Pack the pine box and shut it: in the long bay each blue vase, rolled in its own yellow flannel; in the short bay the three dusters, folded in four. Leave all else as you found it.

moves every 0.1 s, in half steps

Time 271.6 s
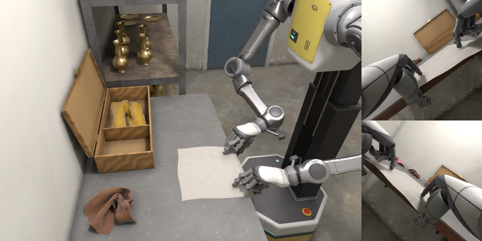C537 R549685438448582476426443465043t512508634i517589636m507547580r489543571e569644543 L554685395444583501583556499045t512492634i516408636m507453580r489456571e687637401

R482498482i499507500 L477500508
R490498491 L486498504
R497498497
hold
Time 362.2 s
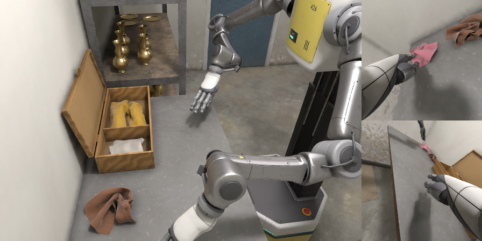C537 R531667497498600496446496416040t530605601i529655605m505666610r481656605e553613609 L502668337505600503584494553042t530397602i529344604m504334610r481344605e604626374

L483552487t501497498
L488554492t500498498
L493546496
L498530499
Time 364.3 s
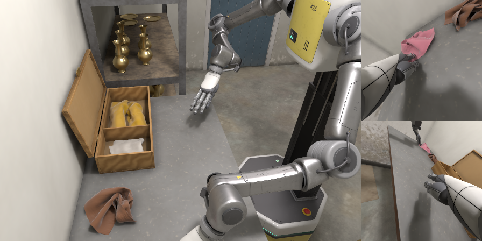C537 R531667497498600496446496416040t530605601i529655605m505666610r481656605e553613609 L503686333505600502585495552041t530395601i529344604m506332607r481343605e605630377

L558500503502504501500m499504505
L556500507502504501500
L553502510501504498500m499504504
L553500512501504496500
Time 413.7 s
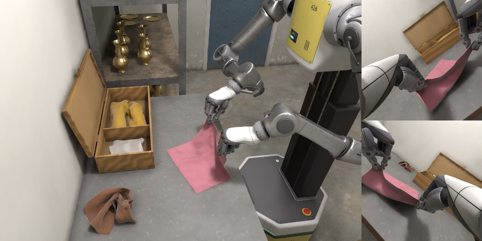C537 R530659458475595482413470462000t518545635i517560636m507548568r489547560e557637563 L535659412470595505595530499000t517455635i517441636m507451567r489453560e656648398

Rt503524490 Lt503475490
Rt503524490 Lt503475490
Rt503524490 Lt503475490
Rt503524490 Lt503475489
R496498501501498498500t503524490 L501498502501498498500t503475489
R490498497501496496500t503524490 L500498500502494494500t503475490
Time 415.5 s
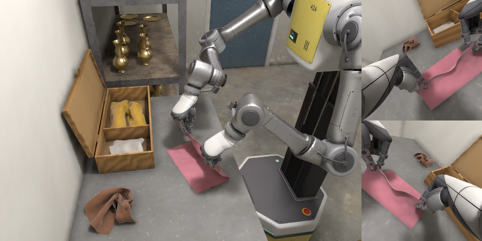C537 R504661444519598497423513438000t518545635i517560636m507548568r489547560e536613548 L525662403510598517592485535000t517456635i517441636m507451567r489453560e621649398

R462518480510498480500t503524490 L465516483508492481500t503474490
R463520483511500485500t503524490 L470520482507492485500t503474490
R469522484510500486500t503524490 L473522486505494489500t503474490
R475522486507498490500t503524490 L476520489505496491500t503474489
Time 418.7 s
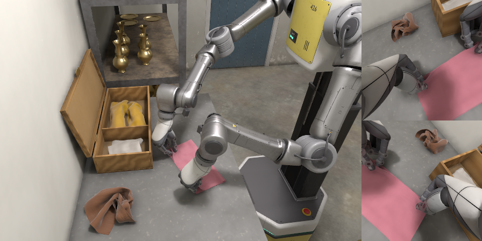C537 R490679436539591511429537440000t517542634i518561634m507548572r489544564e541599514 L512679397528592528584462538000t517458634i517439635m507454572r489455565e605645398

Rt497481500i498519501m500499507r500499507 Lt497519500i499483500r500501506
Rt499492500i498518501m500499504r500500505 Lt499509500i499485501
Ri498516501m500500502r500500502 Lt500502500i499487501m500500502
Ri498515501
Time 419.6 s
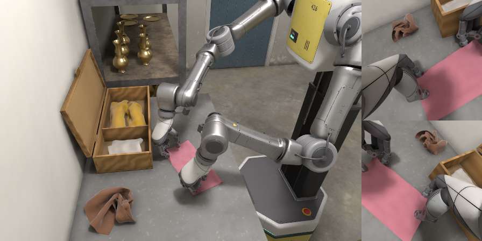C537 R490678436539591511429537440020t514525634i517575634m507547580r489543572e540598514 L512678397528592528585463538020t514475634i517425634m507453580r489456571e605645398

R503504505i498514502e498488493 L502502501i498488502
R503502505i498514503e497490495 L501502502
R503500505e500494494 L501500502
R501502504e504494487 L498500499i498490501
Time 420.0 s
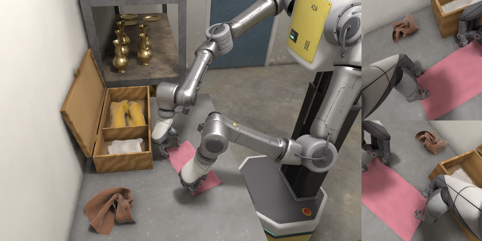C537 R490678436539591511429537440021t514525634i516576635m507547580r489543572e539596514 L512678397528592527585463539021t514475634i516423635m507453580r489456571e604645398

R499504502e509494478 L495502496
R496502501e511494476 L493502496500500500500i498493501
R494502500499500502500e505494485 L493502496499500502500i499494501
R490502499496500505500r500500499e501496496 L491502495496500505500i499495501
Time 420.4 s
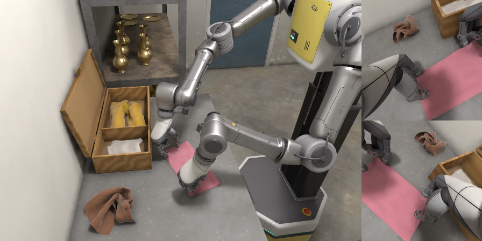C537 R489678435538592510429536440021t514525634i516576636m507547580r489543572e539594513 L511677396527592527585464538022t514475634i515420636m507453580r489456571e604644398

R487500500494500506500e496496505 L487500494495500511500i499496500
R485496500491500510500i498512500e488498517 L487496494493500515500i499497500
R485492502490500512500 L487492494493500517500i500498500
R491490503490500514500 L492488498491500516500i500503500
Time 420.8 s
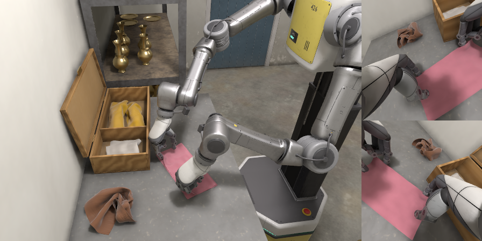C537 R486677434530595504426526438026t514525634i515586636m507547580r489543571e536593518 L508677394518596523588474540024t514475634i515417636m507453580r489456571e606645398

R498484506490500514500i500499500 L499484502491502516500i501506499
R506474508490500514500i501491499r500501501 L505474506490504518500i501506499
R509464505490500514500i502489499r500500501 L507466504490506518500
R511460505490500514500i501491499 L507462504492506514500
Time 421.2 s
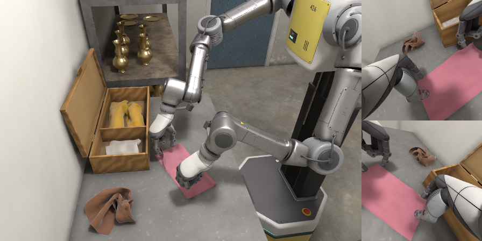C537 R485672434520598497424513436023t514525634i515581636m507547580r489544571e531591529 L507672394506599516591488539021t514475634i516423635m507453580r489456571e611647398

R509462505490500512500 L505462504492504512500
R507470504493498508500i500498500 L505470506493502508500
R505480504496498505500 L505480506496502505500
R503488503499500504500 L503488503
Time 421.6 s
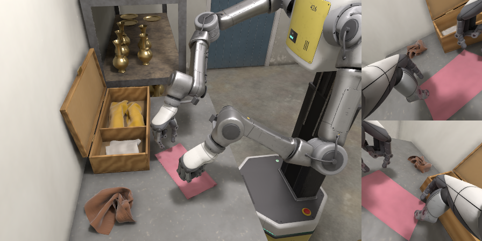C537 R486667434513599493424505435021t514525634i516577635m507547580r489543572e528590535 L507666394500599511593496537021t514475634i516423635m507453580r489456571e613647397

hold
hold
hold
R506496506 L502498501498504499500
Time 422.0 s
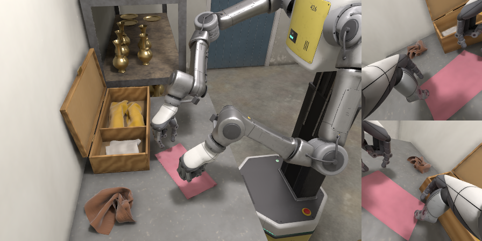C537 R486666434512599493424504436021t514525634i516577635m507547580r489543572e528590536 L508666394500599511593496537021t514475634i516423635m507453580r489456571e613647397

R513494512499498502500 L503496497498508499500
R520490523e492494527 L507494492498516499500
R527488533501496504500e490492539 L510494486498522501500
R533486541503496505500e491494550 L513494483498528501500
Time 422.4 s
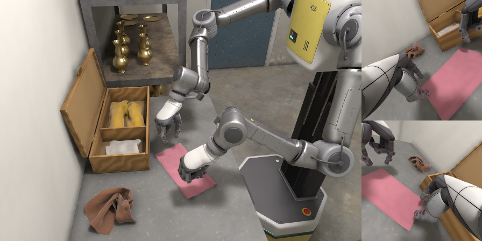C537 R490664439509599493425502434021t514525634i516577635m507547580r489543572e527589542 L509665392501600509597496524021t514475634i516423635m507453580r489456571e615645393

R538488547503496505500e493498552 L516494482498530499500
R539490550501494504500e494500555 L517496480498532499500
R539494550501494504500e496500553 L517496480498532499500
R537496549501494504500 L518496482496532499500
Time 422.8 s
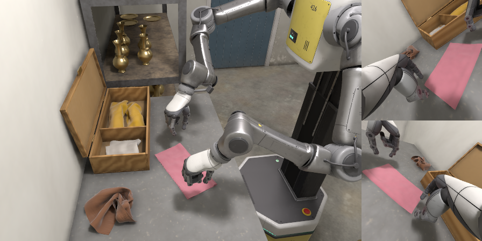C537 R498662449505600494427499431021t514525634i516577635m507547580r489543572e525589555 L512665387504600506600496500021t514475634i516423635m507453580r489456571e619640384

R537498551501494504500 L518496482496534499500
R537500551501492502500 L519496485498534499500
R535500550499492502500 L519496485498532499500
R535500550499492502500 L521498485498532499500
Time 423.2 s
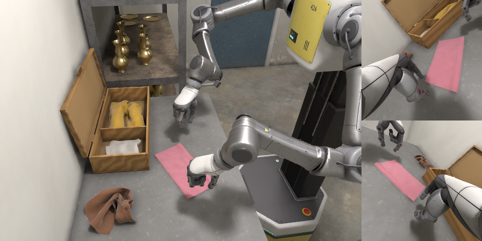C537 R505662460502600494431497428021t514525634i516577635m507547580r489543572e526591567 L516665383506600503597495476021t514475634i516423635m507453580r489456571e622634376

R534500552501494502500 L523500486498532499500
R534500552501494502500e506496548 L523500486498532499500
R534500552499492502500e508496548 L523500486498532499500
R534500552499492502500e510498549 L523502486498532499500
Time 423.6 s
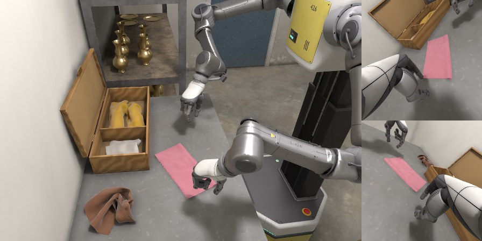C537 R512662471500600494435496424021t514525634i516577635m507547580r489543572e528591578 L521665380506600500588494453021t514475634i516423635m507453580r489456571e624629371

R534500552499494502500 L525504487496532499500
R534502552499494502500 L527504487496534499500
R532502554501492502500 L529506488498534499500
R532502554501492502500 L529506488498532499500
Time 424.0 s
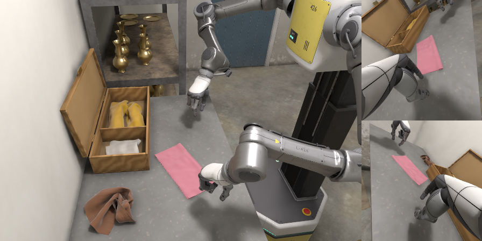C537 R519663482498600494439494421021t514525634i516577635m507547580r489543572e531592590 L526667376506600496574493433021t514475634i516423635m507453580r489456571e626624366

R532502554499494502500 L528506490498532499500
R529502550499494502500 L526506489498530499500
R525502543499494502500e516492538 L523506492498524499500
R518502531 L516504494498516499500
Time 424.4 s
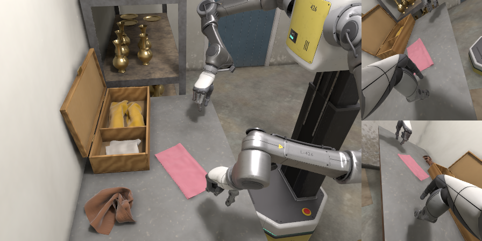C537 R524663491496600493443493418021t514525634i516577635m507547580r489543572e536592600 L531669374505600493559492420021t514475634i516423635m507453580r489456571e627621364

R511502518500498500500 L511502497498510499500
R505500510 L506500500
L504500501500502500500
L501498502
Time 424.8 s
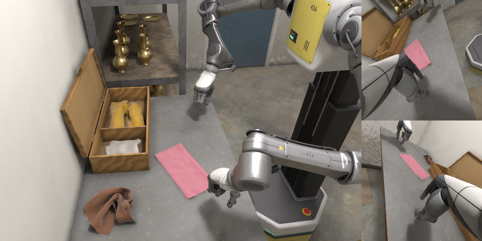C537 R525664493497600493443493418021t514525634i516577635m507547580r489543572e537591603 L532669373505600492556491417021t514475634i516423635m507453580r489456571e628620363

hold
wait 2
Lt500497500i500496500m500500501
Lt503483500i500478500m499499516r500501507
Lt508455492i503448490m497467550r498491536
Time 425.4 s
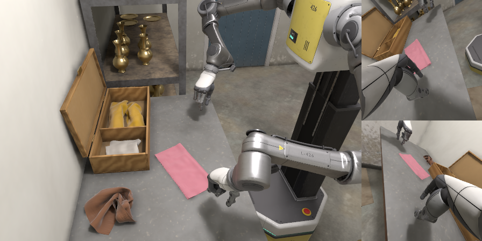C537 R525664493497600494443493418021t514525634i516577635m507547580r489543572e537591603 L532669374505600492556491418020t515471634i516417636m506454584r489457572e627620363

Lt513433475i509435476m496410547r495447558
Lt513439469i511450474m499390516r492399535
Lt509460473i509472479m501416485r493397498
Lt504483486i505489490r497435476
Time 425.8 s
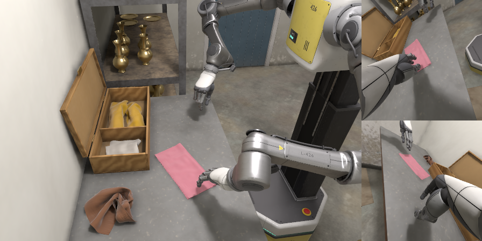C537 R525664493497600494443493418021t514525634i516577635m507547580r489543572e537591603 L532669374505600492556491417037t529399605i527349609m504343619r481356616e627620363

Li502494494m501489490
Lt501497497m500493493r500494494
L503504503r500498497
L503518503r500499499
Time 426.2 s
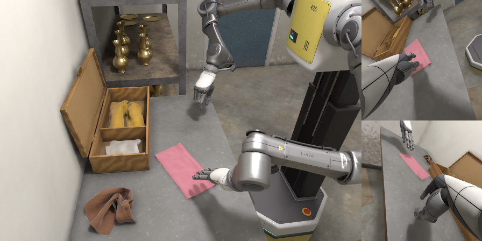C537 R525664493497600494443493418021t514525634i516577635m507547580r489543572e537591603 L532670374505600493556491418040t530395601i529345605m505334610r481343605e628620363

L503534503500502500500
L504544501
L501546502498502499500
L501540502
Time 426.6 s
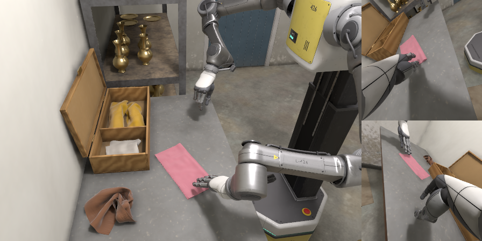C537 R525664493497600494443493418021t514525634i516577635m507547580r489543572e537591603 L532680374505600492555491417040t531395601i529345605m505334610r481343605e627623366

L501524502
hold
hold
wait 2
L502498501
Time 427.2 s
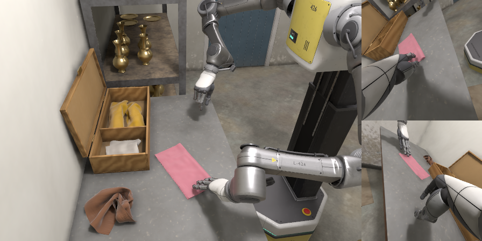C537 R525664493497600494443493418021t514525634i516577635m507547580r489543572e537591603 L532682374505600492555490417040t531395601i529345605m505334610r481343605e627624367

L502502501
L501506502
L501508502
L501506502
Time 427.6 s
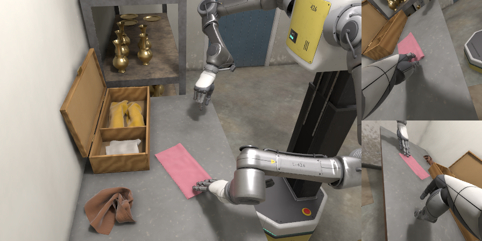C537 R525664493497600494443493418021t514525634i516577635m507547580r489543572e537591603 L532684374505600492555490417040t531395601i529345605m505334610r481343605e627625367

hold
L506500502
L516500501500496500500m500501501
L527500500500492500500m500502501
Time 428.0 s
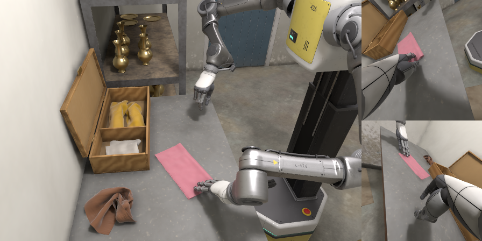C537 R525664493497600494443493418021t514525634i516577635m507547580r489543572e537591603 L534684374505600493556491418040t531395601i529345605m504333609r481343605e628625367

L537500501500490500500
L541500502500488500500m500502502
L545500503498488499500m501502502
L546500506498486499500
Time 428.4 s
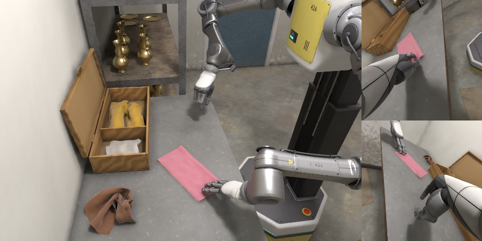C537 R525664493497600493443493418021t514525634i516577635m507547580r489543572e537591603 L543684374505600493564491423040t531395601i529345605m504333608r481343605e638626367

L550500509498486499500m501503503
L550500513500484500500
L552500516500484500500m501503504
L552502520499484498500
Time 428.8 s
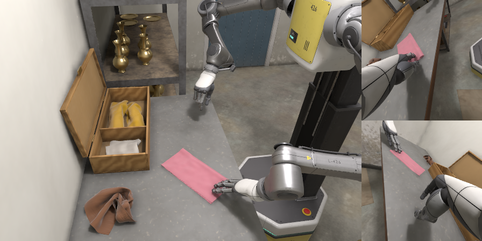C537 R525664493497600493443493418021t514525634i516577635m507547580r489543572e537591603 L553684377505600494572492431040t531395601i529345605m504334609r481343605e652626369

L551502524499482498500
L550502528501482498500m501503504
L548502533501482498500
L545502537499480498500m501504505
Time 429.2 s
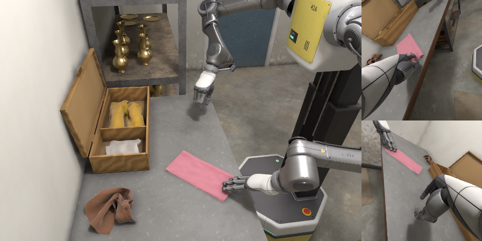C537 R525664493497600494443493418021t514525634i516577635m507547580r489543572e537591603 L562685382506600495580492441040t531395601i529345605m504333609r481343605e664627374

L542502540499480498500
L541502544499480498500
L537502549499480498500m501505506
L532502552499480498500m502505506
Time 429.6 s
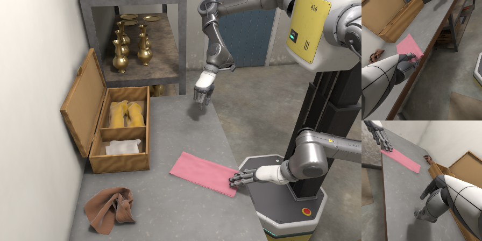C537 R525664493497600494443493418021t514525634i516577635m507547580r489543572e537591603 L571685390507600496589492454040t531395601i529345605m504333609r481343605e675631383

L526502552499482498500
L524504553499482498500
L521504554499480498500m502505505
L519504556499480496500
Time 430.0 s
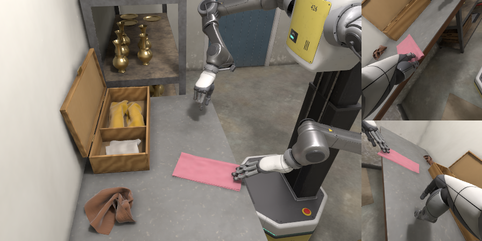C537 R525664493497600494443493418021t514525634i516577635m507547580r489543572e537591602 L576685403506600497595493470039t531395601i529345605m504334610r481343605e682637395

L515502555499482496500
L513504554499482496500
L511504553499484496500
L509504553499484496500
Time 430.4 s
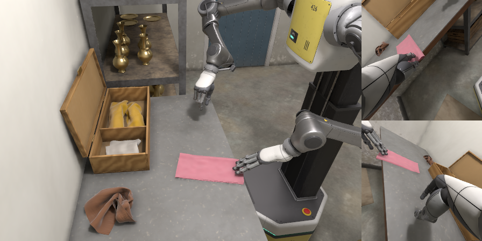C537 R525664493497600493443493418021t514525634i516577635m507547580r489543572e537591602 L578684412507600498598493482039t531395601i529345605m504335610r481343605e685643410

L508504550499484496500m503504504
L504504547499486496500
L503504545501486496500
L502504542501486496500
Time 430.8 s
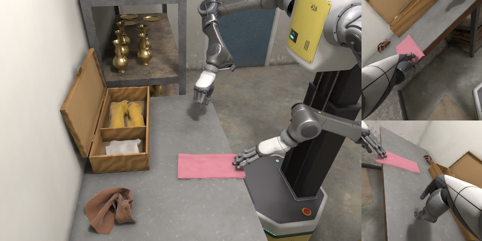C537 R525664493497600493443493418021t514525634i516577635m507547580r489543572e537591602 L579685423507600499600493496039t531395601i529345605m505335610r481343605e685647423

L500504540499488496500
L501504538499490496500
L500504534501490496500
L500504529501492496500
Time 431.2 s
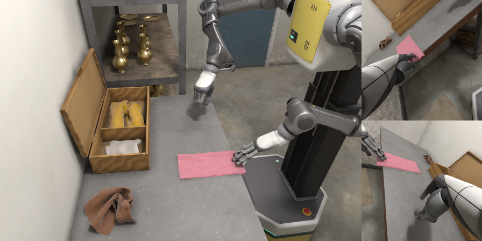C537 R525664493497600493443493418021t514525634i516577635m507547580r489543572e537591602 L578685430507600500600493505039t531395601i529345605m505335610r481343605e684649434

L501504519
Lm501504505
hold
hold
L500494500499500502500m501504504e499500489
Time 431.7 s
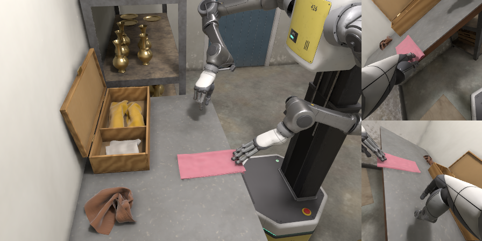C537 R525664493497600493443493418021t514525634i516577635m507547580r489543572e537591602 L578684431507600500600493506039t531395601i529345605m505334610r481343605e684649437

L498488501501500504500e504496478
L492476500500500513500m500501501e509492471
L488466498500498521500m499497497e518488482
L484468497500496527500m499496496e524484489
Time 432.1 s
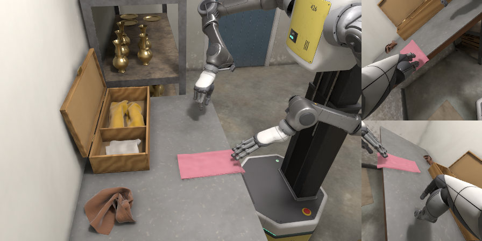C537 R525664493497600493443493418021t514525634i516577635m507547580r489543572e537591603 L576681431500600499600500506038t531395601i529345605m506338614r481343605e687647433

L478476497499496531500m499497497e528482492
L474484496498496535500e525484508
L470488495498498535500
L467492492496496534500e512494522
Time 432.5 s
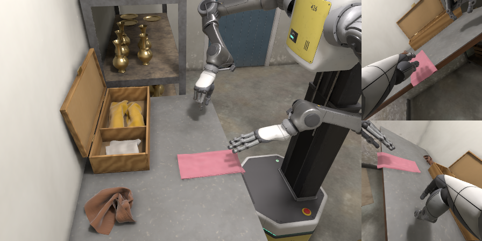C537 R525664493497600493443493418021t514525634i516577635m507547580r489543572e537591603 L570676430477597498597523509039t531395601i529345605m505334610r481343605e693644434

L464492493496496534500e505498518
L466496494497498530500e500502515
L471498493498498527500e494506513
L476500495498498520500e491506516
